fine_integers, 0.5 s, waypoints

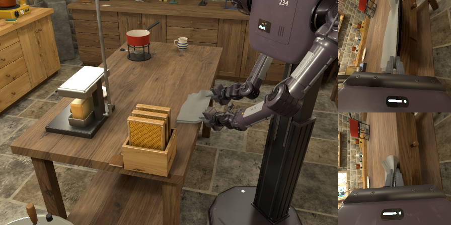R 49 -430 849, 15 -86 -49, -41 40 -82, 5. L 209 -270 848, 2 -89 -45, -40 40 -82, 6. Camera 1003 752 1681, -43 -73 -53, -86 51 0
4924,-43007,84878,6686,-25570,15438,500,20945,-26992,84825,5357,-24606,15285,612

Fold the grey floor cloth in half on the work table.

4932,-43167,84872,6689,-25580,15407,2600,21149,-26842,84727,5460,-24719,15234,2611
